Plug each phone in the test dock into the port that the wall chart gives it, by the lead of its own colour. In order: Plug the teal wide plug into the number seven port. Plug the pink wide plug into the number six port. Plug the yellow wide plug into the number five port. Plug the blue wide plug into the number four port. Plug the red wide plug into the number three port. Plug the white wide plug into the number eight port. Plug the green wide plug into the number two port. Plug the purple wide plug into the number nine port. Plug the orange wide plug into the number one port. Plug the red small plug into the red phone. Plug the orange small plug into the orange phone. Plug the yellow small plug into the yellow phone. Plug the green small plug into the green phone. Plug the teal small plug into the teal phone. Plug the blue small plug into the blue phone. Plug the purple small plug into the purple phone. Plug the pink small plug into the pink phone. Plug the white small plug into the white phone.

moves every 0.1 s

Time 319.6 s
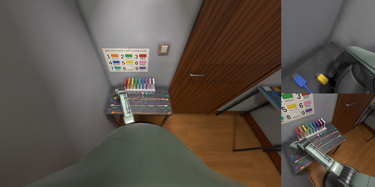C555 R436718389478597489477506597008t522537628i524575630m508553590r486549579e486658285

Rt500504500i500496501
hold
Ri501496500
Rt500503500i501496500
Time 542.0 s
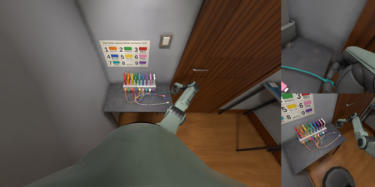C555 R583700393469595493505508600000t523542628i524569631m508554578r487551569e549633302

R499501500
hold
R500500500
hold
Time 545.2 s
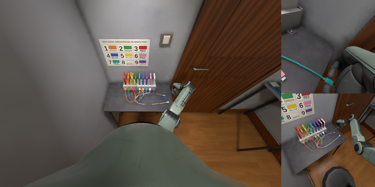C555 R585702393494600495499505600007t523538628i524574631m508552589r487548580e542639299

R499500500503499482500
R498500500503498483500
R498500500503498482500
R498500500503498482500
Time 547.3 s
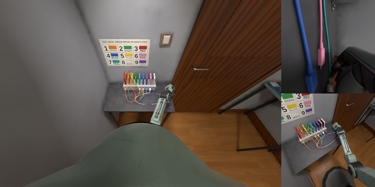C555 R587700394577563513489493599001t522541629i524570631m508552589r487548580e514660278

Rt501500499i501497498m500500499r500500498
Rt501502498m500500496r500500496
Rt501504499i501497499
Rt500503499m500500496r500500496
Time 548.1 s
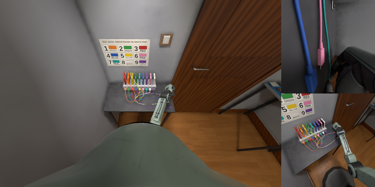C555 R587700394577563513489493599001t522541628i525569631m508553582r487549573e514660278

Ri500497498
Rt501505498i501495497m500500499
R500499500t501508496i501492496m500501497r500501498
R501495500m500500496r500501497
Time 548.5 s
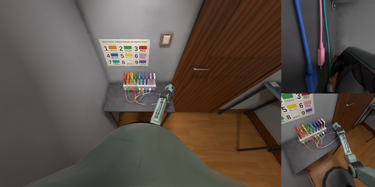C555 R587700394577563513489493599000t522542628i524569630m508553581r487550572e514660278

R502489500t501509496i502491496
R501482499500500501500m500501497r499501497
R498477498500500502500t501510496
R495471494500501508500i501490495m500501498
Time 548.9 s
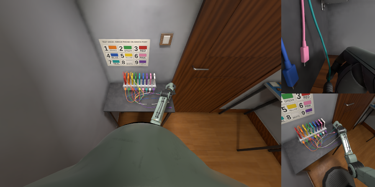C555 R587693393576564513489492599000t522542628i525568631m508554577r486551568e514660278

R493466490499502513500t502511495i502489494
R491462488499502516500t502513494i502487493
R489462488499502518500t503515493i503486492
R485464489498502518500t503516492i503484491
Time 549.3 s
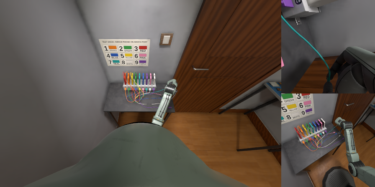C555 R582678388560579512493491599000t522542628i525568631m508554576r486551568e516659279

R480466492498501518500t503518491i503483490
R474469496498502518500i503482489
R469473499498502519500i504482489r500500499
R463477503498502518500
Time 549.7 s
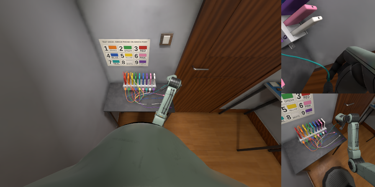C555 R570665386537592509497491600000t522542628i524568631m508554576r486551568e520656285

R458480505499502518500
R455482507499502518500
R455482508498501517500
R455483508498501517500
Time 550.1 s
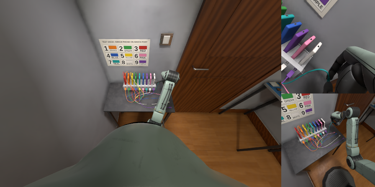C555 R550657389513599507502492600000t522542628i524568632m508554576r486551567e519653291

R455483508499502518500
R455484508499502517500
R455484508499501517500
R455483508499501517500
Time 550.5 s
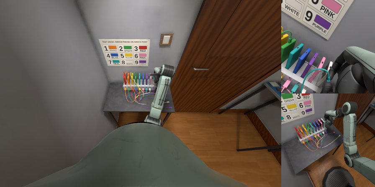C555 R529650392488599506506494600000t522542628i524568632m508554576r486551567e517651296

R456485508499501517500
R457487512499501517500
R459491516499502516500
R464498520499501513500
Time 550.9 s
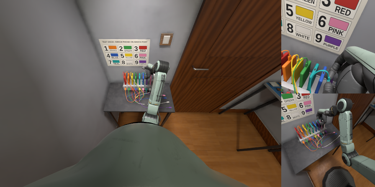C555 R508644398464593505509498600000t522542628i524568632m508554576r486551567e514648301

R472504524500501510500
R478509528500501508500
R482513528500501507500
R486516524501501505500
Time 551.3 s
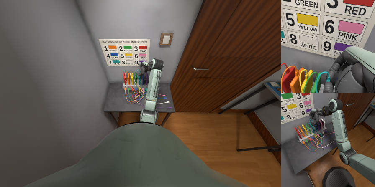C555 R497647409453588504510500600000t522542628i524568632m508554576r486551567e511645306

R490518517501501503500
R493519508
R496519503
R499513500
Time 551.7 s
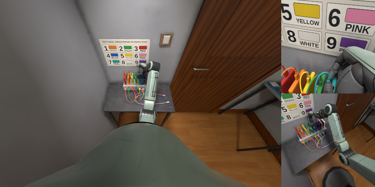C555 R494655414450587505510500599000t522542628i524568632m508554576r486551567e510646305

hold
hold
hold
R505500501502502501500
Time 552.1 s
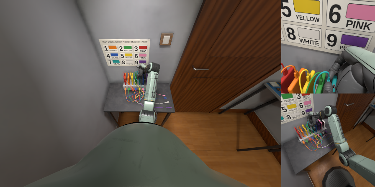C555 R494656414450587506511500599000t522542628i524568632m508554576r486551567e510647304

R509499502503503503500
R510500502502503503500
R508502501502502502500
R504504501
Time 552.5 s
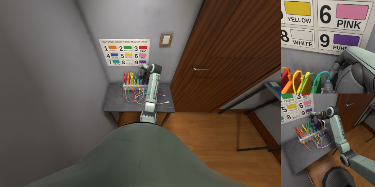C555 R497656415448584511515497599000t522542628i524568632m508554576r486551567e511648302

R501505500
R500505500
R499505500
R499507500
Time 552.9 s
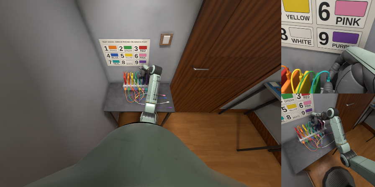C555 R498658415447584511515496599000t522542628i524569632m508554576r486551567e511648302

R499509500
hold
hold
hold
hold
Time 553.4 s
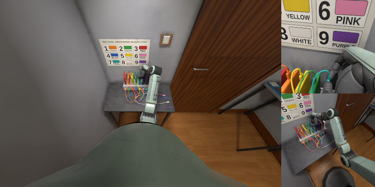C555 R498658416448584512515495599000t523542628i524568631m508554576r486551567e511649302

hold
R499502500
R499497500
R500493500
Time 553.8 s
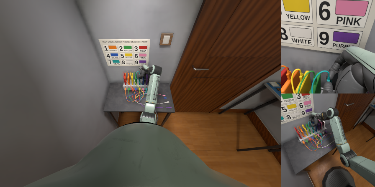C555 R497657415448584511515496599000t522543628i524568631m508554576r486551567e511648301

R500489500
R497492499499499499500
R493499499498498498500
R491504499497497498500
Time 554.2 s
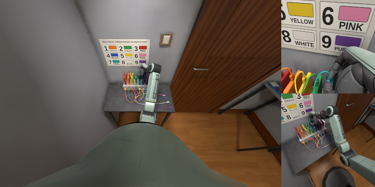C555 R496655415449586508513498599000t522542628i524568631m508554576r486551567e511647303

R490505498497497498500
R494503499
R498501499
hold
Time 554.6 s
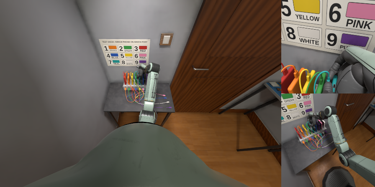C555 R494656414450586506511500599000t522542628i524568632m508554576r486551567e510647304

hold
R505499501502501501500
R510498502503502502500
R510499501503502503500
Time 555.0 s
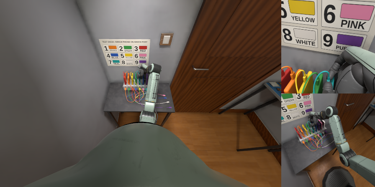C555 R496656415448585509513497599000t522542629i524568632m508554576r486551567e510647303

R507502501502502502500
R504504501
R501505500
R500506500
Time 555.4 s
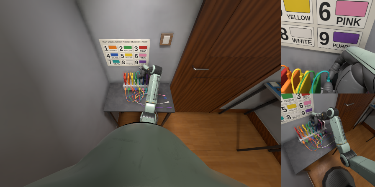C555 R498658415448584511514496599000t522542628i524568632m508554576r486551567e511648302

R500506500
R499507500
R498509500
hold
R499509500
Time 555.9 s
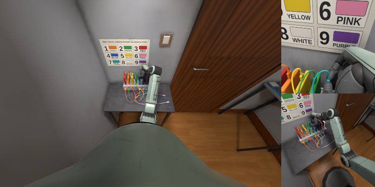C555 R497658416448584512514495599000t522542628i524569631m508554576r486551567e511649302

hold
hold
R499504500
R500499500
R500495500
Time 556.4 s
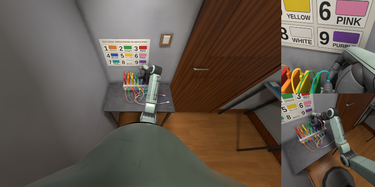C555 R498657415448585511514496599000t522542629i524568632m508554576r486551567e511648301

R500491500
R497492499499499500500
R493497499498498498500
R490503499498498497500
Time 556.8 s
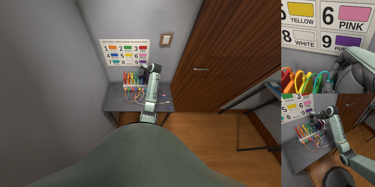C555 R496655415449586509513498599000t522542629i524568632m508554576r486551567e511647303

R490505499497498498500t504518491i504481488
R494503499
hold
hold
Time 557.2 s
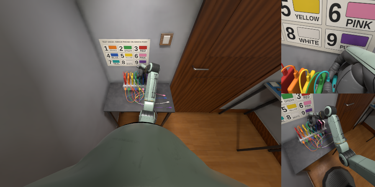C555 R494656414450586506511500599000t523542629i525568632m508554576r486551567e509647304

R505500500501501500500
R509499501503501501500
R510500501503501502500
R508501501502501502500
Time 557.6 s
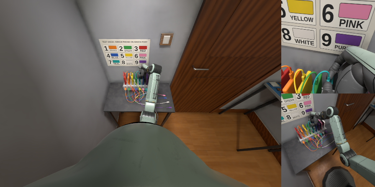C555 R497656415448585509513497599000t523542629i525568632m508554576r486551567e511648303

R504504501501501501500
R501505501
R499506500
R499506500
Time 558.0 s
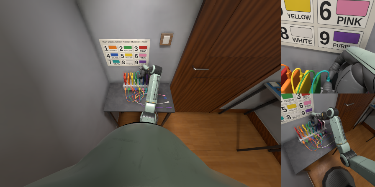C555 R498658415448585511513496599000t523542629i525568631m508554576r486551567e511648302

R499508499
R499509500
R498510500
hold
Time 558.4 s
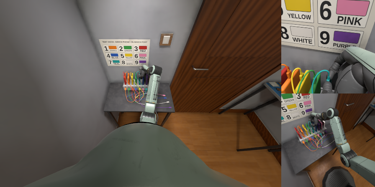C555 R497658416448585511513495599000t524542628i525568631m508554576r486551567e511648302

hold
hold
R499504500
R500500500
R500495500
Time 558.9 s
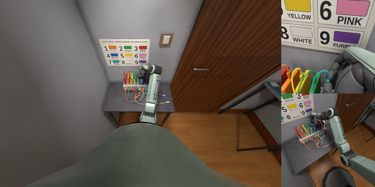C555 R498658415448585510513496599000t523542629i525568631m508554576r486551567e511648302

R500491499
R497492499499500499500
R493497499498499499500
R490502499498498498500
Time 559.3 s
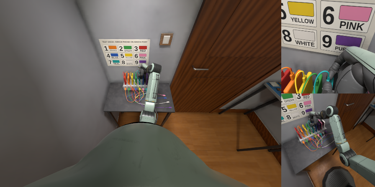C555 R496655415449586508512498599000t523542629i525568631m508554576r486551567e511647304

R490505499498498498500
R494503499498499499500
hold
hold
hold
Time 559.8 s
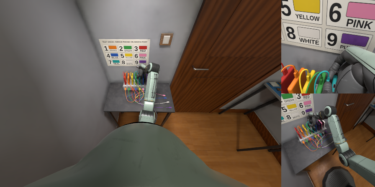C555 R494657414450587506511500599000t523542629i525568631m508554576r486551567e509647304

R505500501501500500500
R509499502503499500500
R510499502
R508501501502500500500
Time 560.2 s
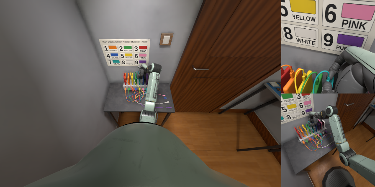C555 R497656415450586507510497599000t523542629i525568631m508554576r486551567e511647304

R505504501
R501506500
R499506500
R499505500
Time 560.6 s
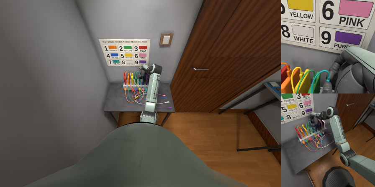C555 R498658415450586509510496599000t523542629i525568631m508554576r486551567e511647303

R499507500
R498509500
R498510500
hold
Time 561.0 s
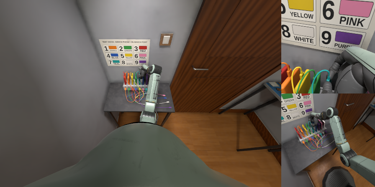C555 R498658416450586509510495599000t524542628i525568631m508554576r486551567e511648304

hold
R499504500
R500499499
R500495500
R500491500
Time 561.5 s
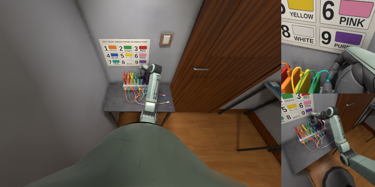C555 R498657415450586509510496599000t523542629i525568631m508554576r486551567e511647303

R497492499499500500500
R493498498498500500500
R490503499498500500500
R490504499498500500500
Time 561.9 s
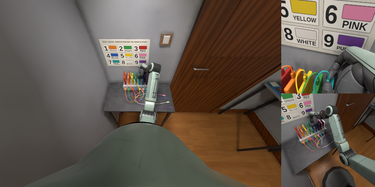C555 R495656415450587507511498599000t523542629i525568631m508554576r486551567e510647304

R494502499
hold
hold
R505500501501500500500
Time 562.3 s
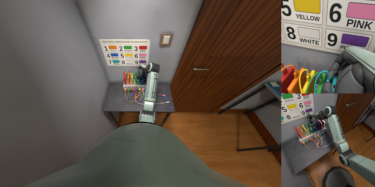C555 R494656414450587506511499599000t523542629i525568631m508554576r486551567e509647304

R509499502502500500500
R510500502502499500500
R508501502
R505504501
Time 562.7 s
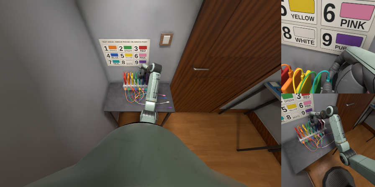C555 R497657415450586507510497599000t523542629i525568631m508554576r486551567e511647304

R501505500501500500500
R499506500
R499506500
R499508500
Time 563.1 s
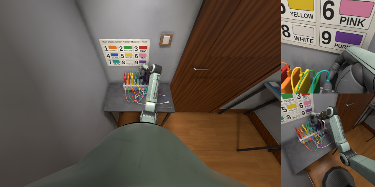C555 R498658416450586509510496599000t524542629i525568631m508554576r486551567e511647304

R498509500
R498509499
hold
hold
R498509500t501518492
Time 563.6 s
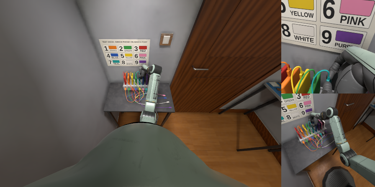C555 R497659416450586509510495599000t524542629i525568631m508554576r486551567e511647303

R497511500
R498513499
R498514499
R498512500
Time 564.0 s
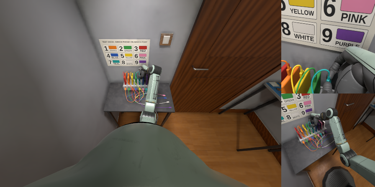C555 R497660416450586509510495599000t523542629i525568631m508554576r486551567e511648303

hold
hold
hold
hold
hold
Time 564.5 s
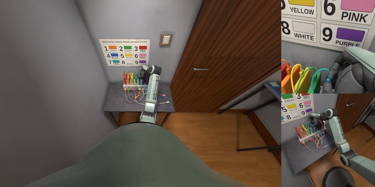C555 R497661416450586509510495599000t523542629i525568631m508554576r486551567e511648303

R499506499t501514494i502486492
R499504499t500505498i500495498
R500501500t500499500i501500500
R500499499
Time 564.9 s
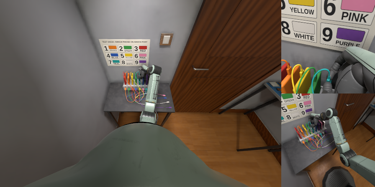C555 R497660416450586508510496599001t523541629i524568631m508554576r486551567e511648303

Rt500499500i500501500
R501499500t501499500i500501500
R506494500t500497500i499503500
R511488500t500496499i500503499
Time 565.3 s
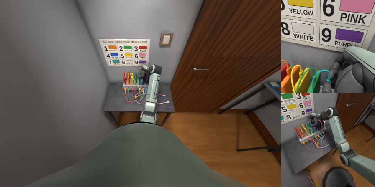C555 R498659415450586508510496599004t524539629i525571631m508554576r486551567e512647303

R513485499t500498500
R512485499t500501500i500502500m500499506r500498505
R508490500t499502500m500498509r501497507
Ri499501500m500498509r501497508
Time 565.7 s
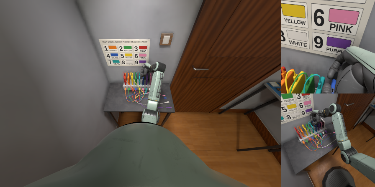C555 R503653415450586508510496599006t523538629i525573631m508553581r486549571e514645305

Rm500500506r500499506
hold
R502499499
R509492495
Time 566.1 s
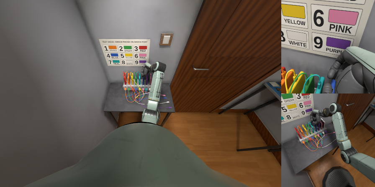C555 R504653415450586508510496599005t522539628i524574630m508552587r486548577e514645305

R517485488
R523481477m500500501r500500501
R526483468m500500502r500500502
R529491464499499497500
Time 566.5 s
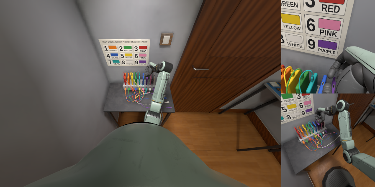C555 R513646405451586509510496599005t522539628i524574630m508552588r486548578e519647302

R531500465499499492500m500500502
R532512471499498488500
R533522478499498485500
R533527482499498483500
